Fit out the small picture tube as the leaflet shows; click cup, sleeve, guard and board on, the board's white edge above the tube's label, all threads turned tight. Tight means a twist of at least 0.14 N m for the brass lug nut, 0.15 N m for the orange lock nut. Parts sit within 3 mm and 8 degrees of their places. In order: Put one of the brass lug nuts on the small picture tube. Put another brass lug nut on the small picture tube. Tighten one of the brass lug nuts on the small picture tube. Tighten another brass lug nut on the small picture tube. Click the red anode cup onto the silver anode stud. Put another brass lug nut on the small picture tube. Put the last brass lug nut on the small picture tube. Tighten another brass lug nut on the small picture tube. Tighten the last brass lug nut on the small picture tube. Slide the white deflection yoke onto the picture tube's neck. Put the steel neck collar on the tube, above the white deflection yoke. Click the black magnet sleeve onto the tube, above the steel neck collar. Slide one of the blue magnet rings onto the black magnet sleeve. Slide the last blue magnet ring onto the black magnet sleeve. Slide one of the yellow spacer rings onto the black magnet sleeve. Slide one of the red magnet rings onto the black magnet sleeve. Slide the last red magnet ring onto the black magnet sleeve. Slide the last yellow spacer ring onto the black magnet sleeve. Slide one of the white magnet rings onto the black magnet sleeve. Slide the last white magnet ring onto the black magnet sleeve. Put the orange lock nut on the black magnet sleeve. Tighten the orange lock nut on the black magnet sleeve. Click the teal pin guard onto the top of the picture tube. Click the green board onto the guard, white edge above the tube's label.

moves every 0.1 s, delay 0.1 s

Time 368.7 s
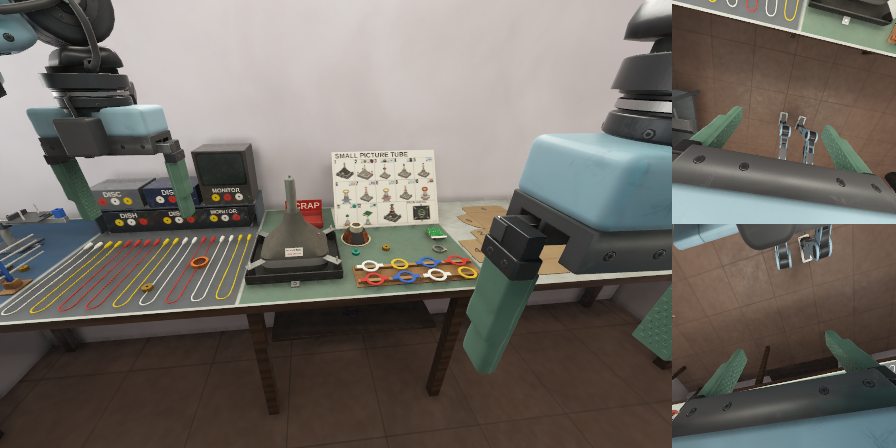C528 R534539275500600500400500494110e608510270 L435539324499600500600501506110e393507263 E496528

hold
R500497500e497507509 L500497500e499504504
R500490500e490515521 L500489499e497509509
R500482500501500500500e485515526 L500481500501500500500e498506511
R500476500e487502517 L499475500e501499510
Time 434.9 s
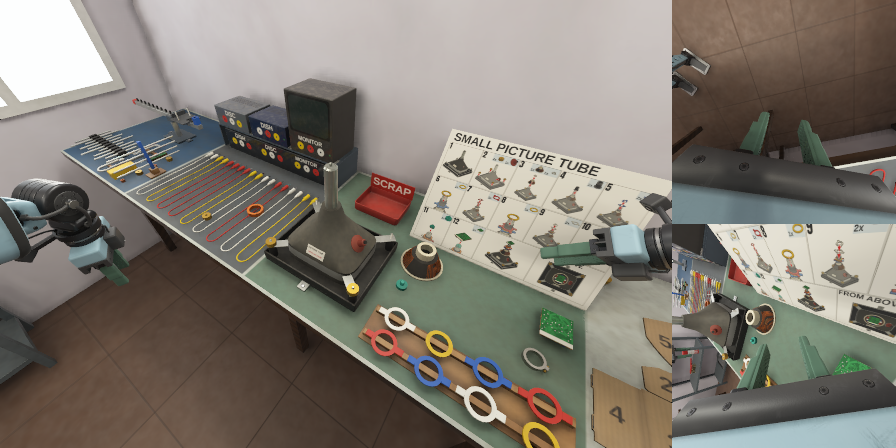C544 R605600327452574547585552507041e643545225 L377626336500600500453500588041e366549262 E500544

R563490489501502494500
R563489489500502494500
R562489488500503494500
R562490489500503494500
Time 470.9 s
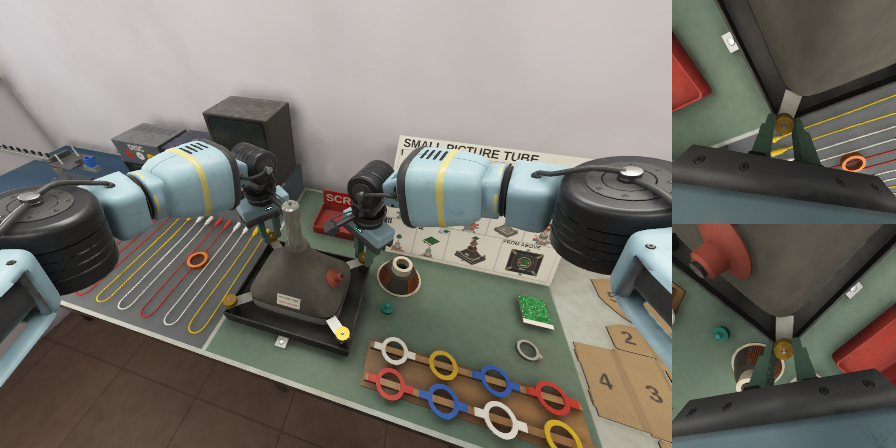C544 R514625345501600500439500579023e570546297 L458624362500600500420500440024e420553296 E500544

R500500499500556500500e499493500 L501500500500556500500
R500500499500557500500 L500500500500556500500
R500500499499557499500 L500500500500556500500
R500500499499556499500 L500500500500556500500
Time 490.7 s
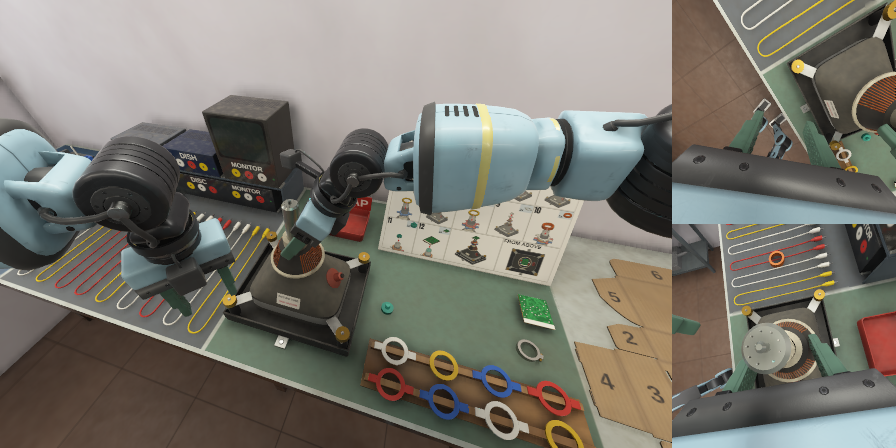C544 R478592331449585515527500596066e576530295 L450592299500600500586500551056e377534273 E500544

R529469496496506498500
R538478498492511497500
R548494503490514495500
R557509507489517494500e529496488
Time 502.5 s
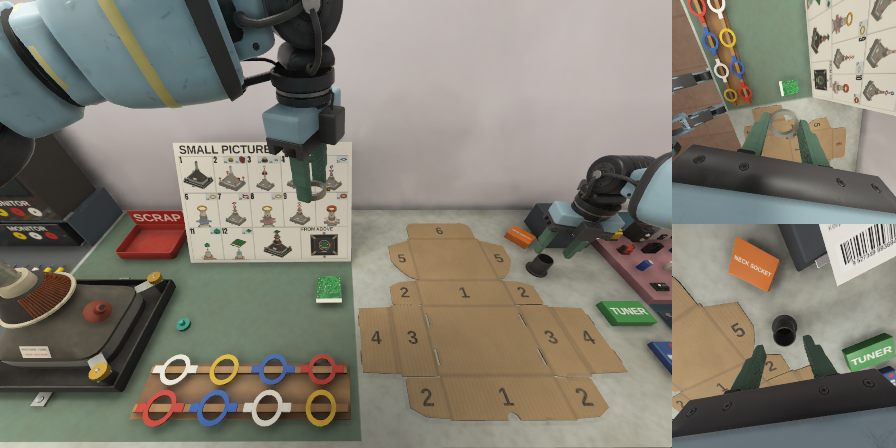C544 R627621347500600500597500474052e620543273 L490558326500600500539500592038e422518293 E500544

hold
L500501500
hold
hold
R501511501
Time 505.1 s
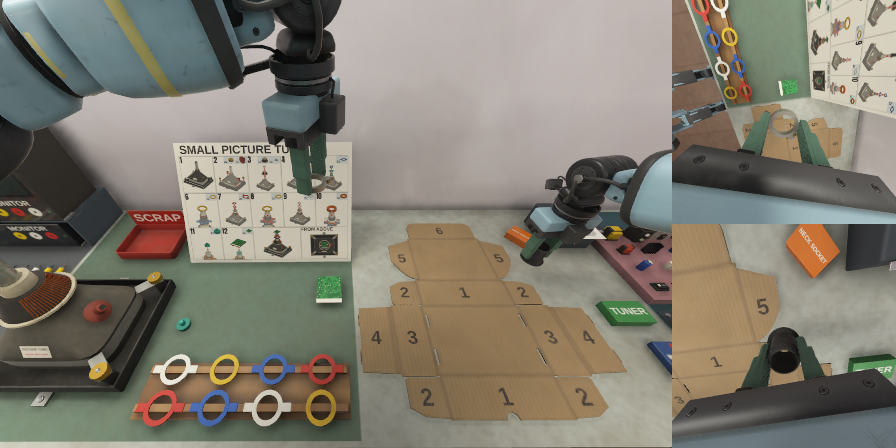C544 R612618344500600501599499514035e622538271 L490557327500600500537500593038e422518292 E500544

R448475489499469500500
R448475489499469501500
R448476489500469501500
R449475490500469500500
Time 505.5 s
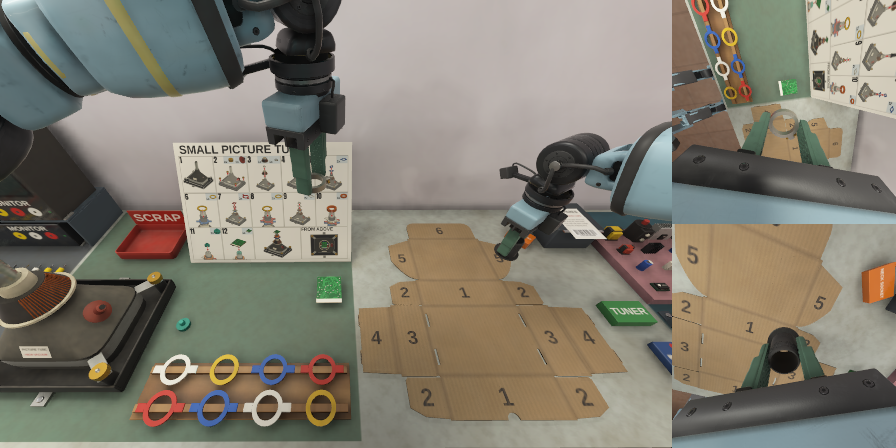C544 R589607339500600500582500558035e620531271 L490557327500600500537500593038e422518292 E500544

R452477490500471500500e486484509
R460481492500476501500e486486509
R471486494499482501500e490494507
R485493496499491500500e495499504
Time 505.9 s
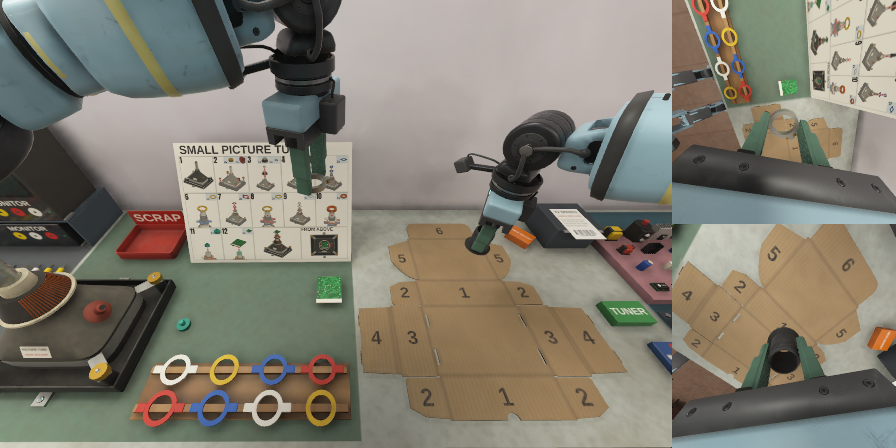C544 R569597335500600501550499587035e615525275 L490557327500600500537500593038e422518292 E500544

Re498497501
hold
R500501500500500500500
R500501500
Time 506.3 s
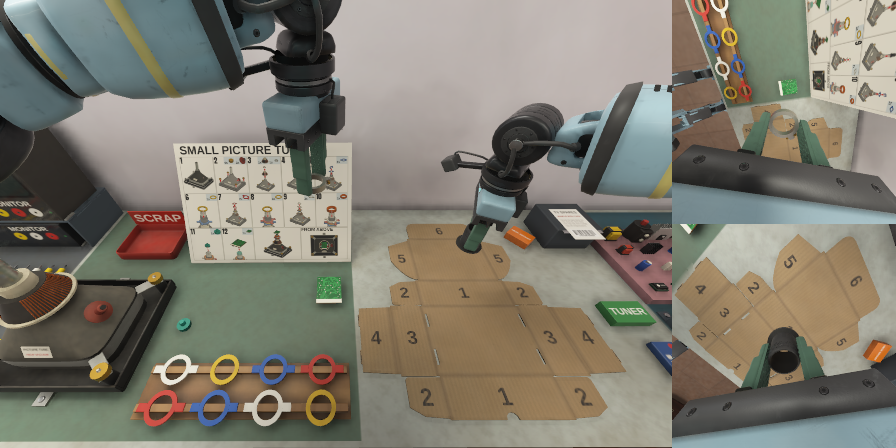C544 R565596335500600500543500590035e613525276 L490557327500600500537500593038e422518293 E500544

hold
hold
B500502499
B499504499
B498507498
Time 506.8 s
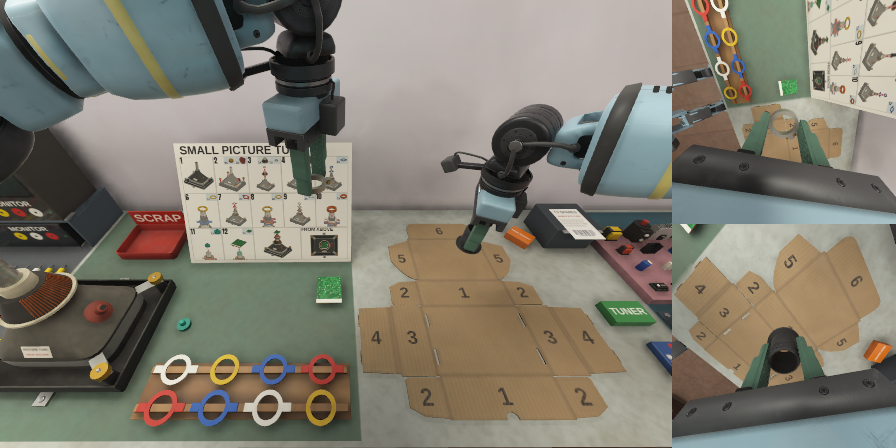C544 R565596335500600500543500590035e613525276 L490557327500600500537500593038e422518293 E500544

B498509498
B498511497
B497512497
B497514496
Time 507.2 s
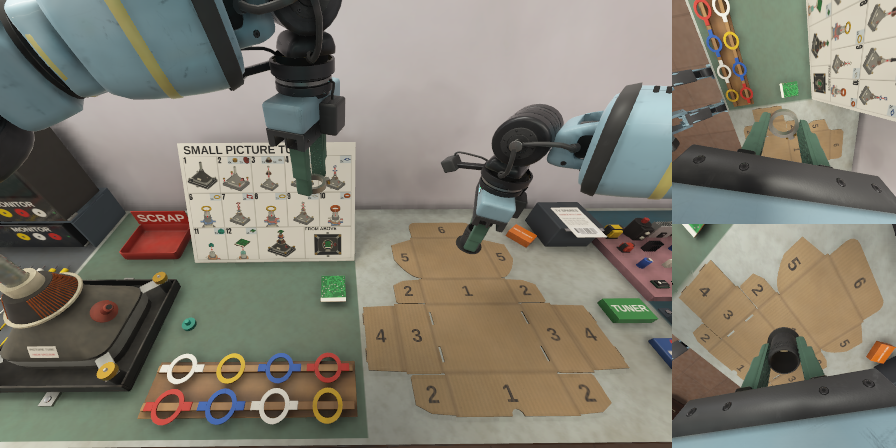C544 R565596335500600500543500590035e613525276 L490557327500600500537500593038e422518293 E500544

B497517495
B496519495
B495521495
B495522494
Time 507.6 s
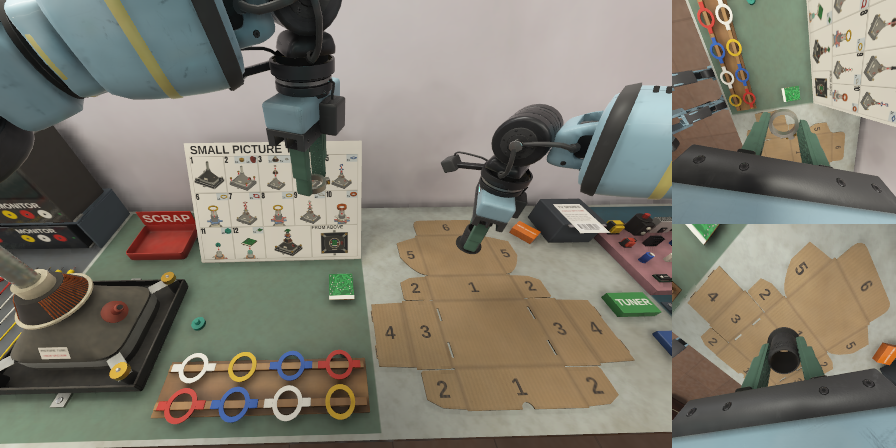C544 R565596335500600500543500590035e613525276 L490557327500600500537500593038e422518292 E500544

B495524493
B495526493
B494527492
B494529492
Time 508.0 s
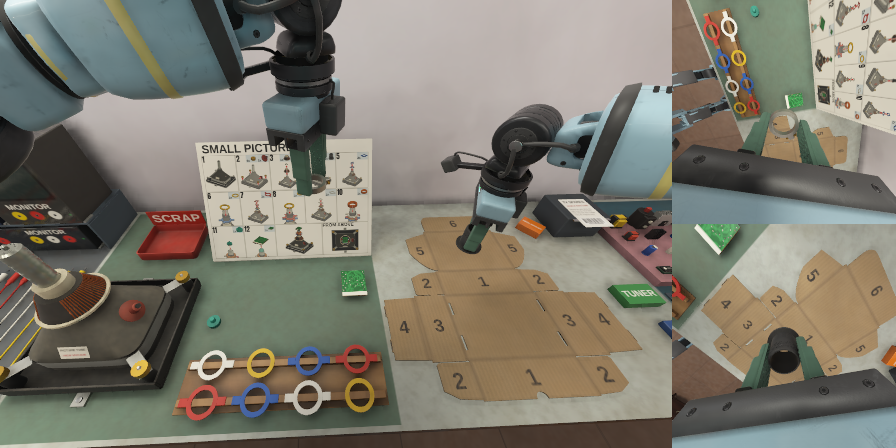C544 R565596335500600500543500590035e613525276 L490557327500600500537500593038e422518293 E500544

B494530492
B493532492
B493533491
B493534490
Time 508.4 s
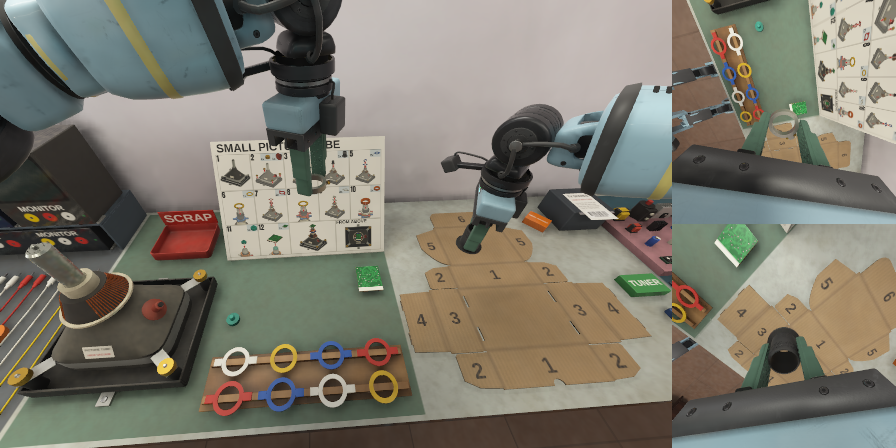C544 R565596335500600500543500590035e613525276 L490557327500600500537500593038e422518292 E500544

B493535490
B492537490
B492538490
B492538490
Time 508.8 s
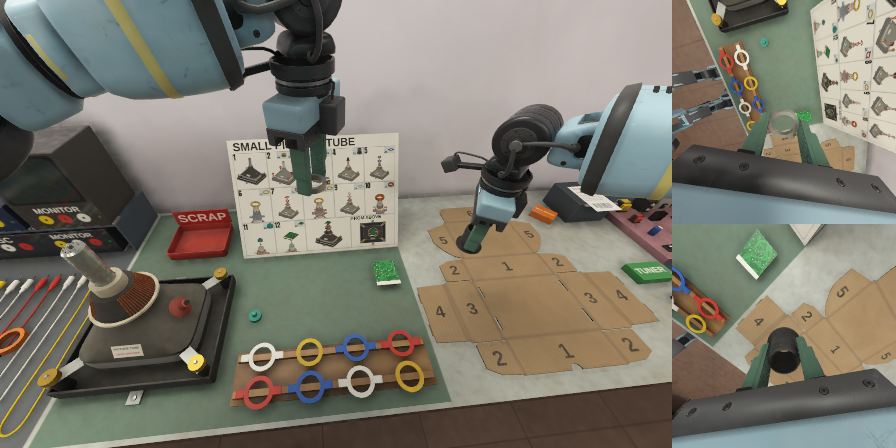C544 R565596335500600500543500590035e613525276 L490557327500600500537500593038e422518292 E500544

B492538490
B492539489
B492540489
B492540489
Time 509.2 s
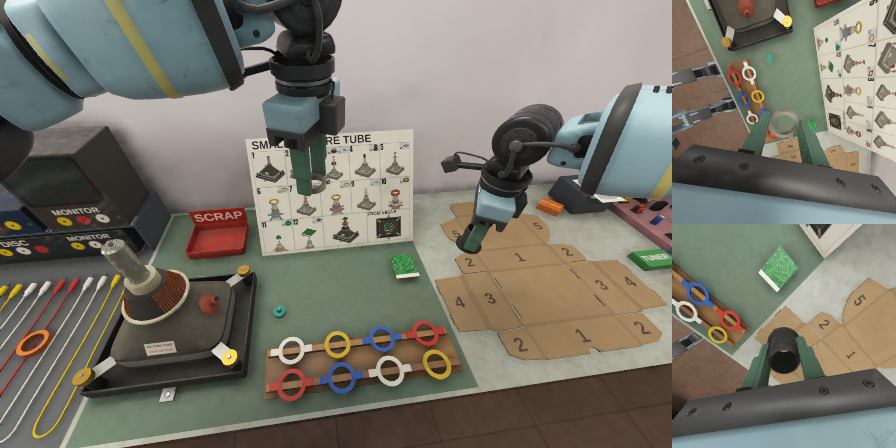C544 R565596335500600500543500590035e613525276 L490557327500600500537500593038e422518293 E500544

B492540489
B492540489
B491540489
B491540489
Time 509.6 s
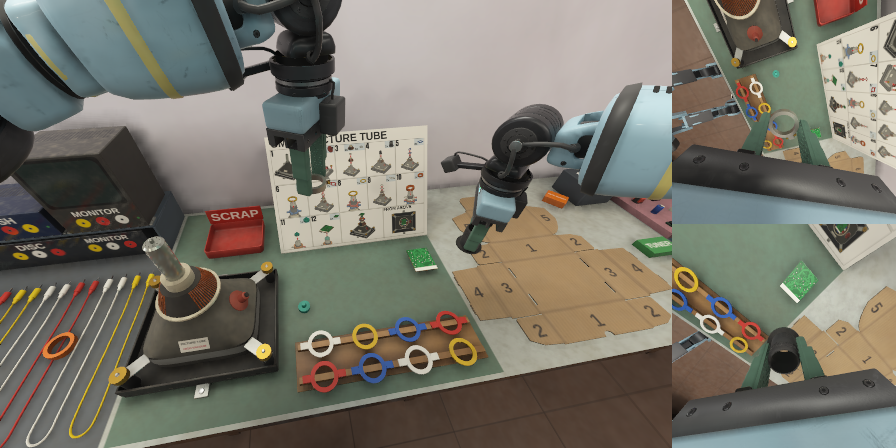C544 R565596335500600500543500590035e613525276 L490557327500600500537500593038e422518293 E500544

B492540489
B492540489
B492539489
B492538489
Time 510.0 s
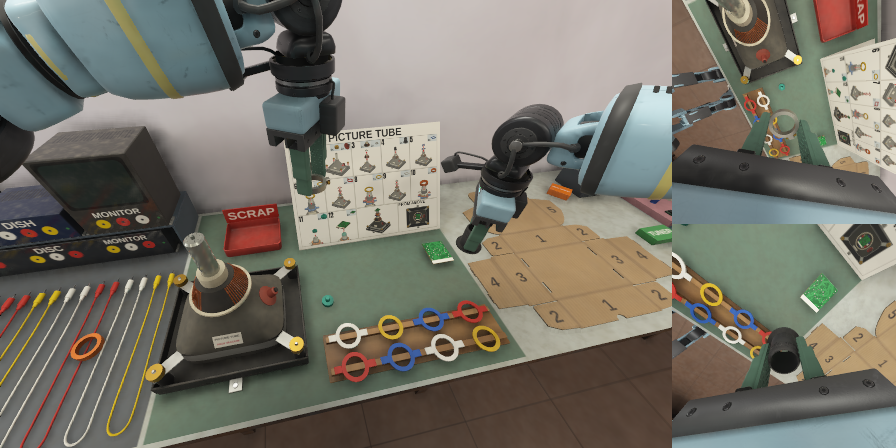C544 R565596335500600500543500590035e613525276 L490557327500600500537500593038e422518293 E500544

B492537490
B492537490
B493536490
B493535491
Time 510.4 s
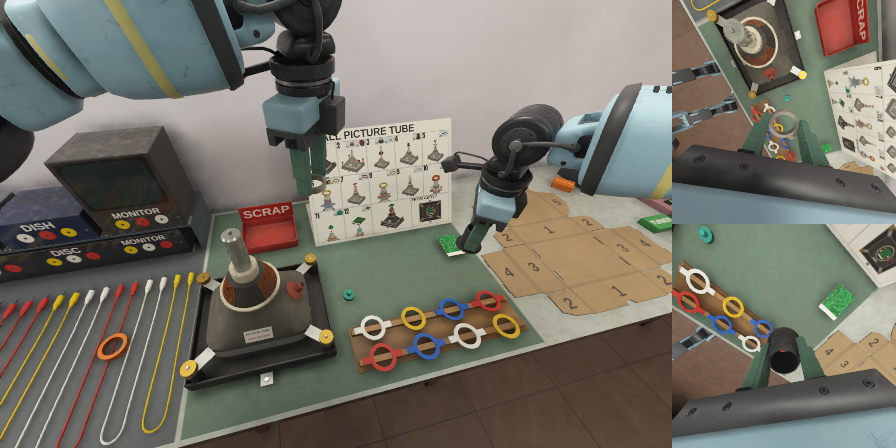C544 R565596335500600500543500590035e613525276 L490557327500600500537500593038e422518293 E500544

B493534491
B493532491
B493531491
B494530492
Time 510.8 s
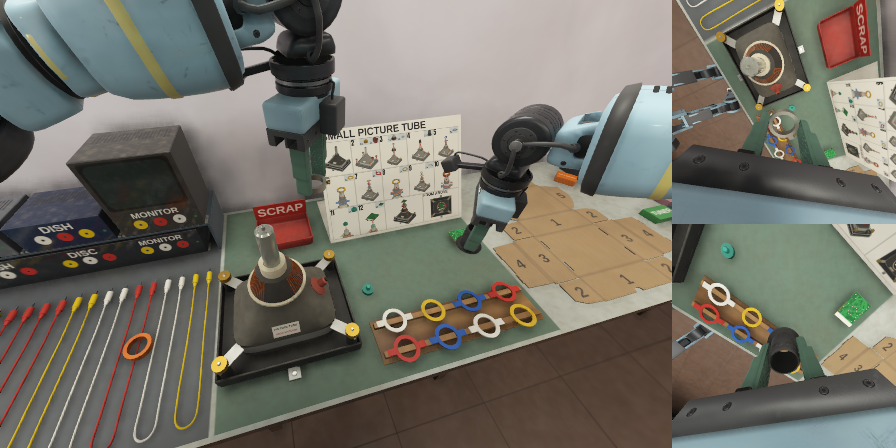C544 R565596335500600500543500590035e614525276 L490557327500600500537500593038e422518293 E500544

B494528492
R500500501 B494526493
B495525493
B495523494
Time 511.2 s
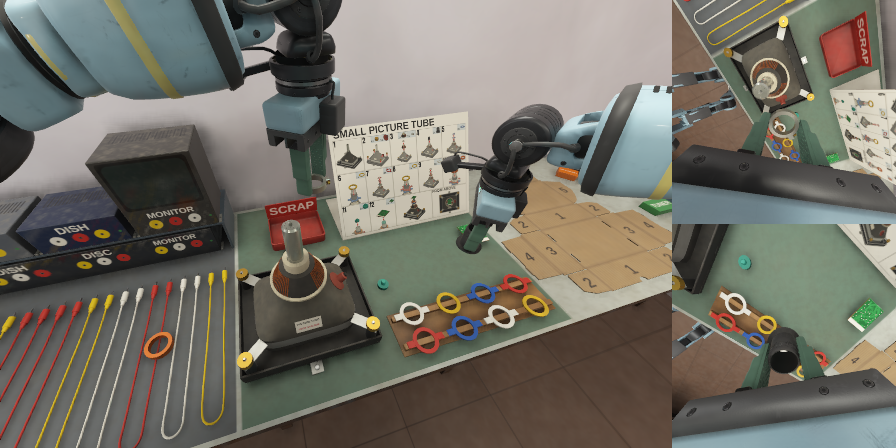C544 R565596335500600500543500590035e614525276 L490557327500600500537500593038e422518292 E500544

B495521494
B496520495
B497518495
B497515496
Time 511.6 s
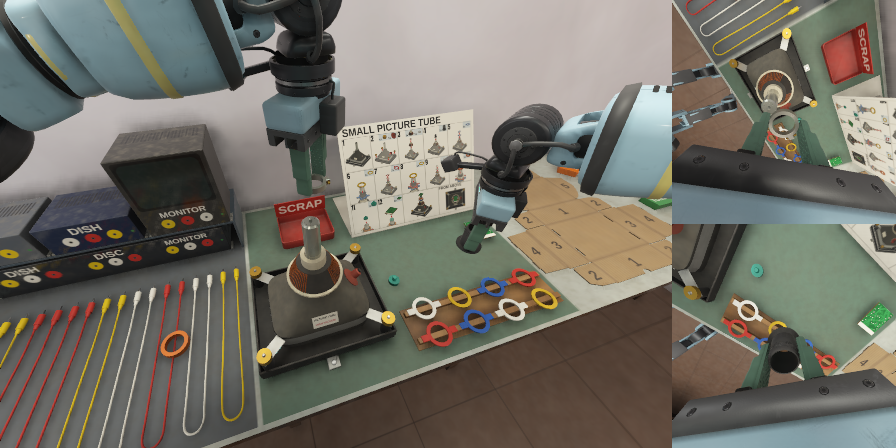C544 R565596335500600500543500590035e613525276 L490557327500600500537500593038e422518293 E500544

B497513496
B497512497
B498510497
B499507498
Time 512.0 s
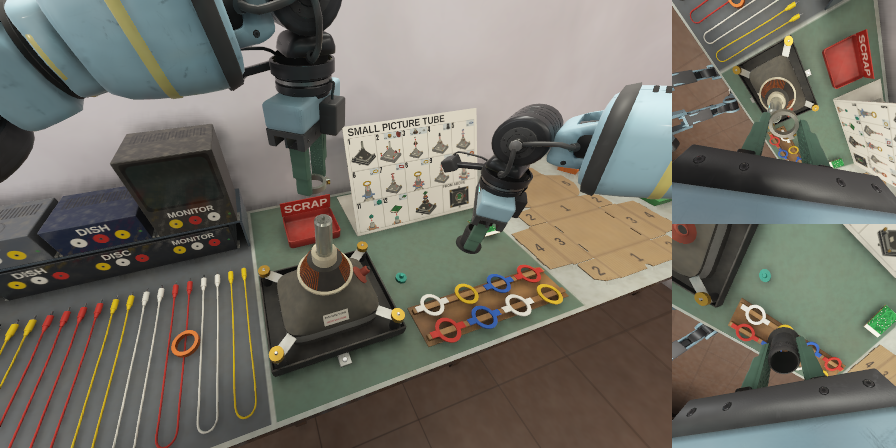C544 R565596335500600500543500590035e613525276 L490557327500600500537500593038e422518293 E500544

B499505499
hold
hold
hold
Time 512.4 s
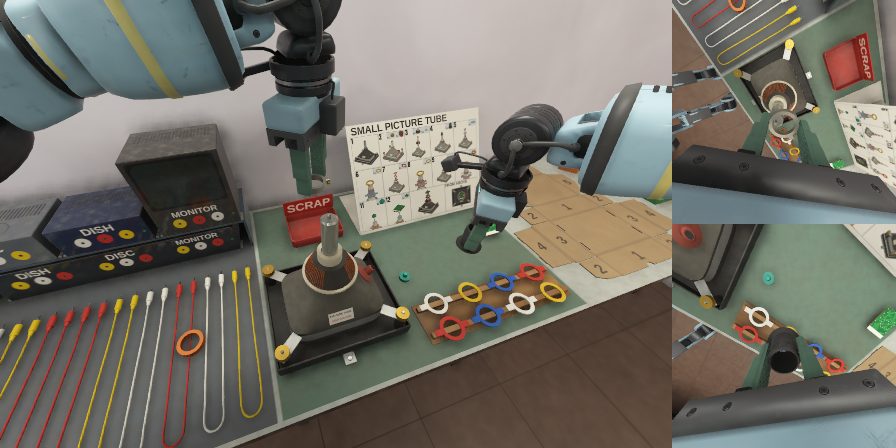C544 R565596335500600500543500590035e613525276 L490557327500600500537500593038e422518292 E500544

hold
hold
hold
hold
hold
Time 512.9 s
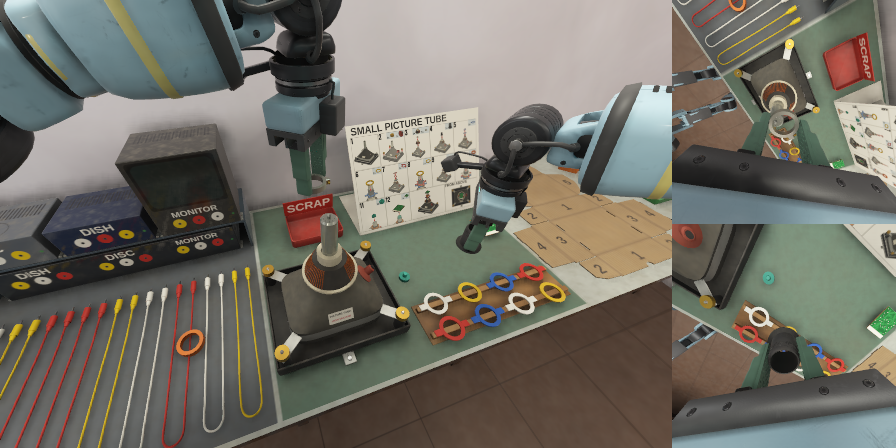C544 R565596335500600500543500590035e613525276 L490557327500600500537500593038e422518293 E500544

hold
L498512497
L497523495
L497518497
hold
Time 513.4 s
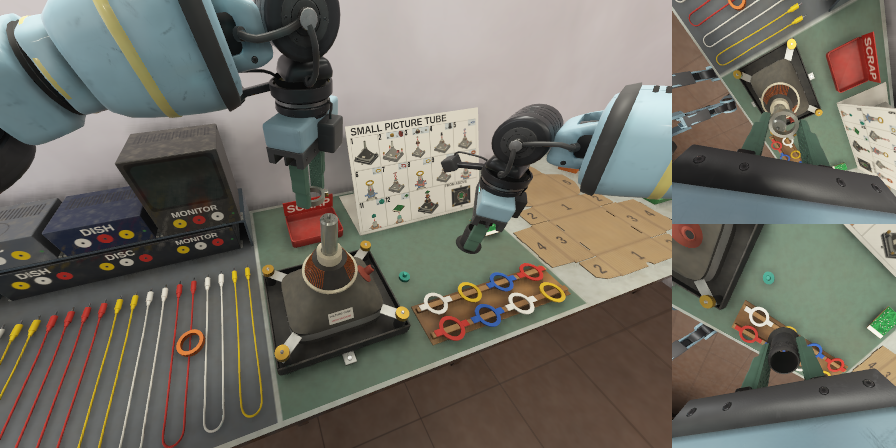C544 R565596335500600500543500590035e613525276 L489563326500600500537500593038e420520293 E500544

hold
hold
hold
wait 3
L510504495501501500500
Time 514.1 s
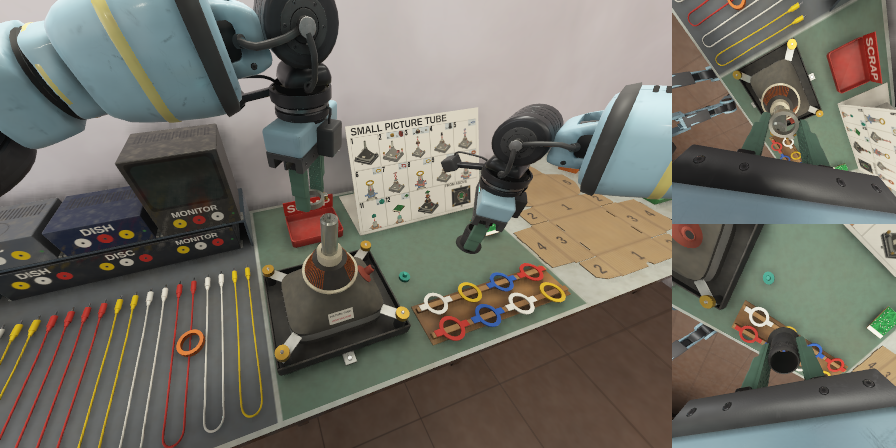C544 R565596335500600500543500590035e613525276 L489563326500600500537500593038e420521293 E500544

L519508490
L518512491
L510515495
L504518498
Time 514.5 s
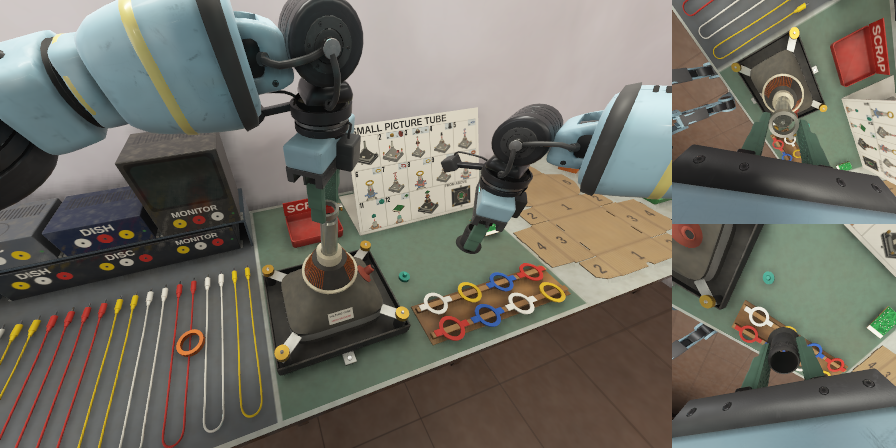C544 R565596335500600500543500590035e613525276 L495567323500600501538500593038e423522294 E500544

L501521500
L500527500
L500533500
L500532500
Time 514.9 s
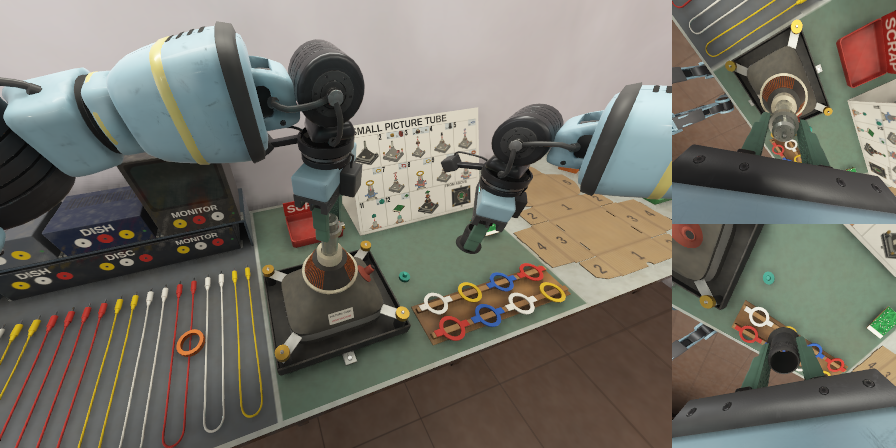C544 R565596335500600500543500590035e613525276 L496578322500600500538500593038e423527295 E500544

L499527500
L500518500
L500511500
L500505500
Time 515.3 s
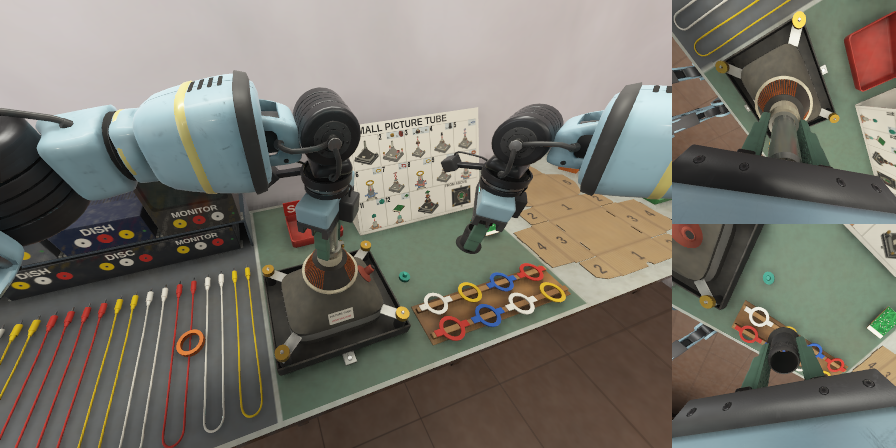C544 R565596335500600500543500590035e613525276 L496588322500600500538500593038e422533296 E500544

hold
hold
L500501500500500500517
L500500500
hold
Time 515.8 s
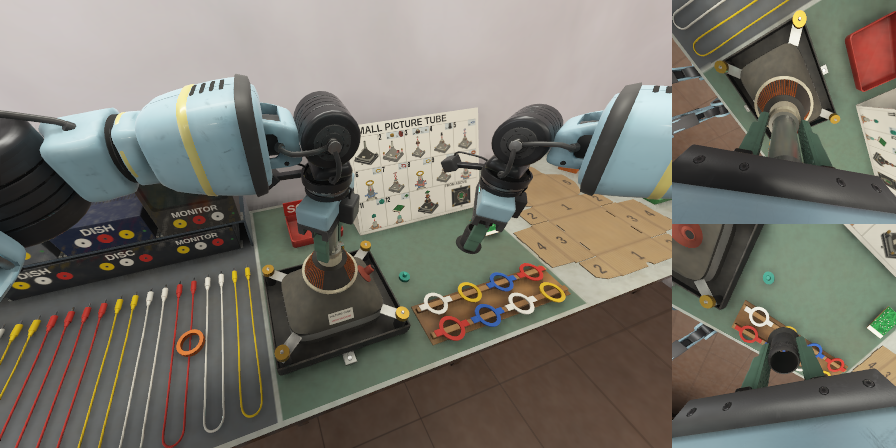C544 R565596335500600500543500590035e613525276 L496589322500600500538500592049e422534296 E500544

hold
hold
hold
L500482500
R497498500500499500500 L500463500e503477497
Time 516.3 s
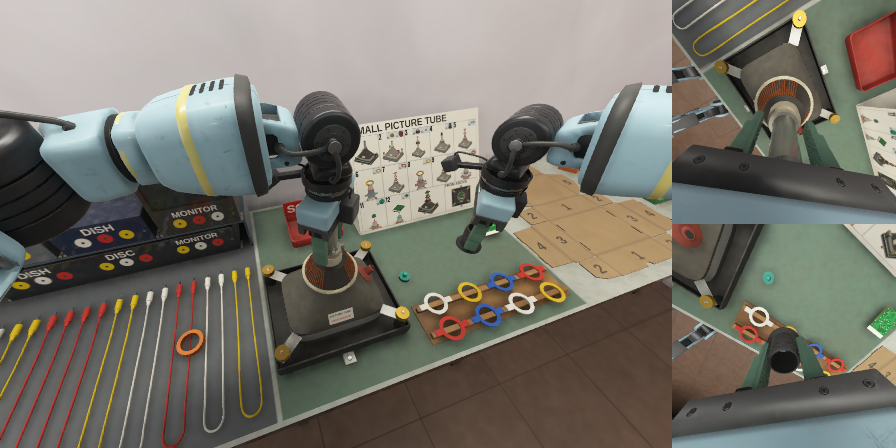C544 R565596335500600500543500590035e613525276 L496588322500600500538500592055e422534296 E500544

R483489497500496500500 L501455499
R467479493500492500500 L498457498500498500511
R455471491500489500500 L484468495500491500500
R449467491500488500500 L468483491500484500500
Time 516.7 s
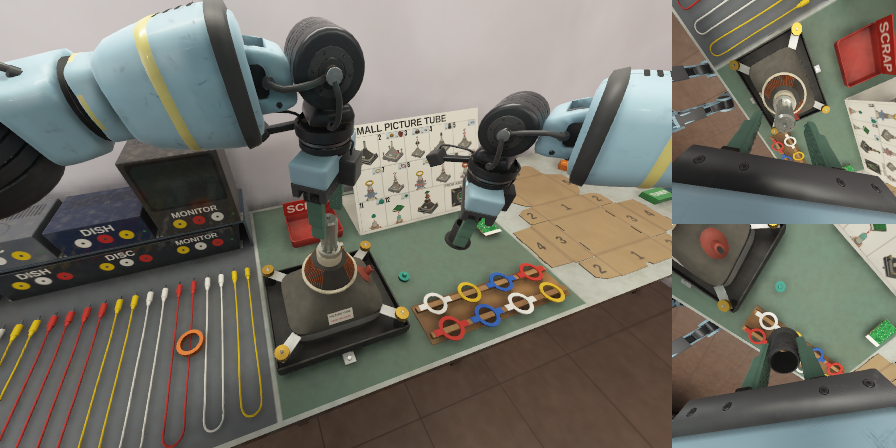C544 R555590333500600500535500594035e610523278 L495570322500600501535499594066e423524295 E500544

R446466490500487500500e469480512 L454501488500480500500
R446466490500487500500e464479512 L445515484499479500500
R446465491500487500500e462481511 L442525483499479500500
R447466491499487500500e460483510 L445529484500478500500
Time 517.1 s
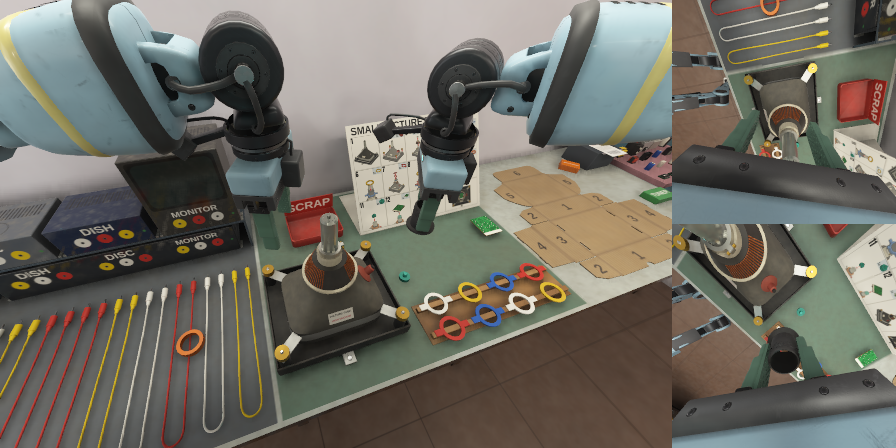C544 R531575329500600501516499599035e597514283 L474571316500600501506499600066e405523289 E500544

R448467490499487500500 L449535485500478500500
R450469491500488501500 L453540486499479500500
R458483492500490501500 L456546487499479501500e464521475
R468496494500492500500 L460550488500479501500e469521475
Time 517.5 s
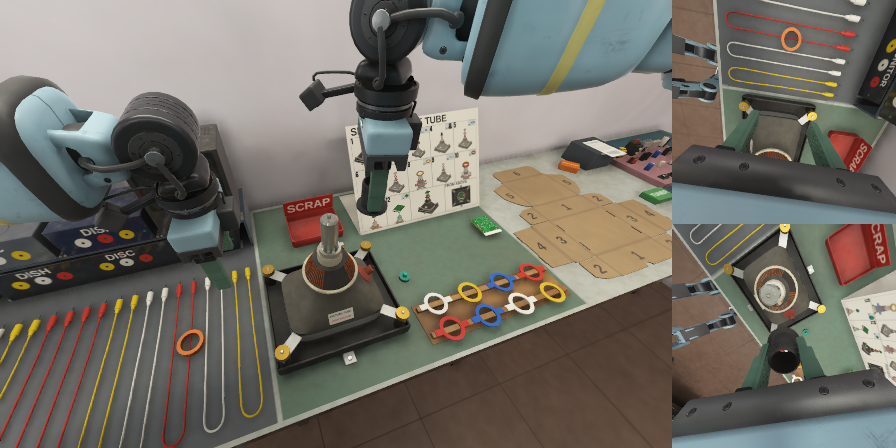C544 R509561325500600500497500600035e579508287 L452588310500600500473500596066e383532279 E500544

R483502497500495500500 L463551489500479500500e471522474
L463551489500479500500
R500500500 L463550489500479500500
L465549489500480500500
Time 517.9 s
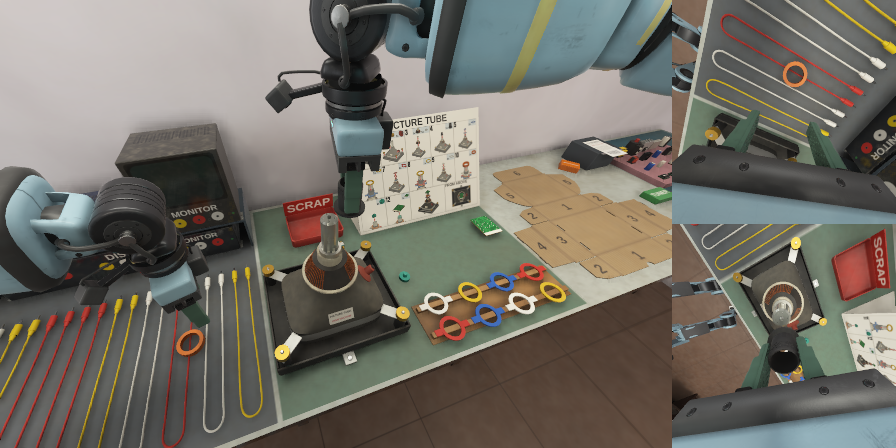C544 R503561323500600500491500600035e572507289 L435610305500600500444499583066e370541267 E500544

L470542491500483500500
L478530494500488500500
L488516497500494501500
hold
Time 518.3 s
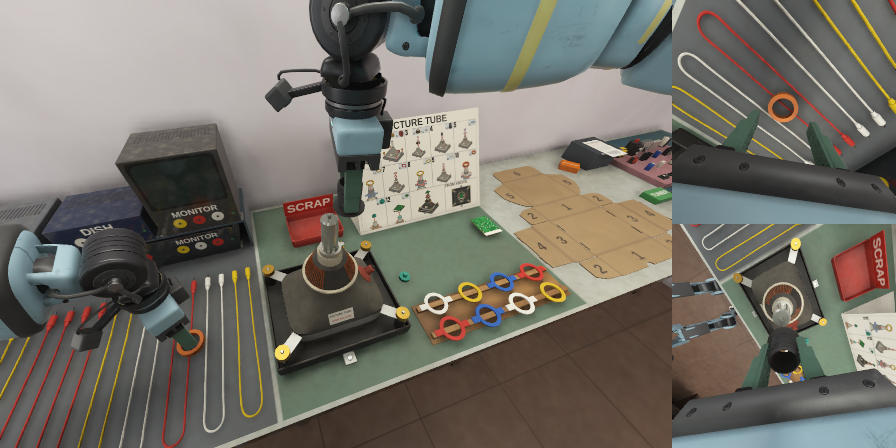C544 R502561323500600500491500600035e572507289 L424626302500600500426500568066e364549258 E500544

L501500500500500500500
hold
hold
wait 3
R489504500
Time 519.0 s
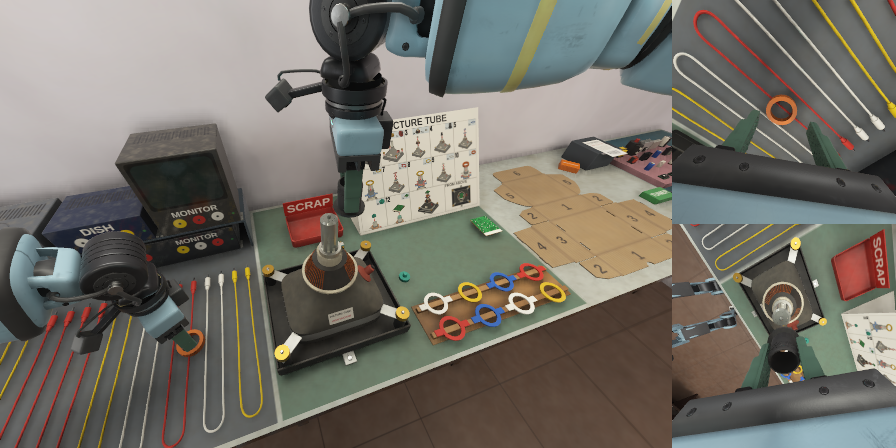C544 R502561323500600500491500600035e572507289 L423627302499600500426500567066e363549258 E500544

R479508500
R480511500
R488514501
R495517500
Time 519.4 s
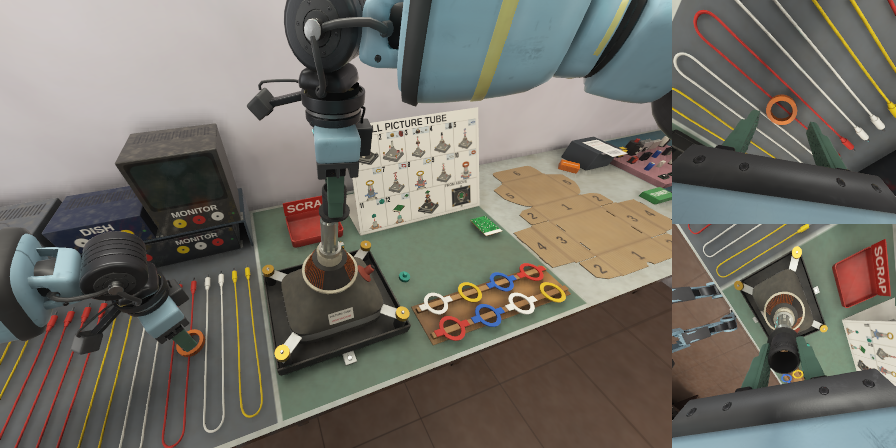C544 R496564323500600500491500600035e566509290 L424627302499600500426500567066e364549258 E500544

R499521500
R500527500
R500532500e500512505
R500529500e501509503
